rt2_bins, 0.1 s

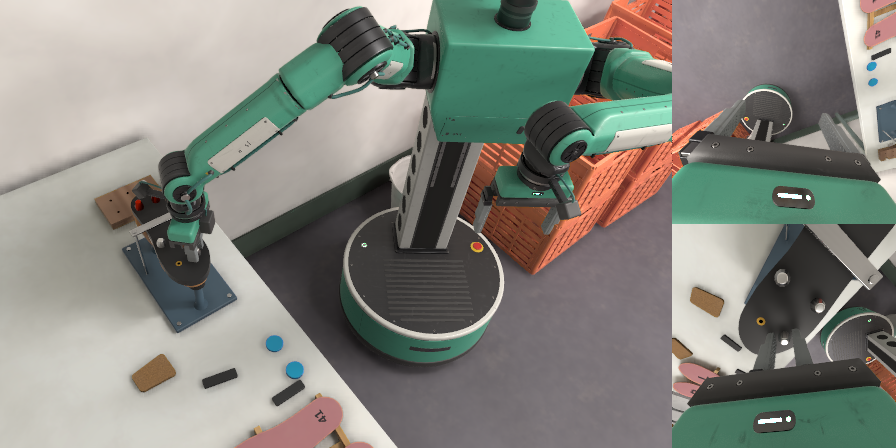R 475 -667 175, 0 0 -100, -99 16 0, 24. L 570 -97 386, 0 0 -100, 0 -100 0, 110. Base. Camera 1189 -475 1125, -64 8 -77, 3 100 7

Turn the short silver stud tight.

0 128 128 128 128 128 108 231 128 128 128 128 128 128 0 128 128 128
